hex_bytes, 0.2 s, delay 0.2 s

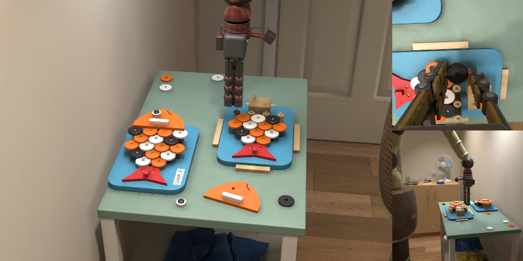R 84 790 1375, -1 100 0, 15 0 99, 34. Base. Camera 1669, -1 55 84, 100 2 0

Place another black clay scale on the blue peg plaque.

7FB7FA806800800800C95800800800
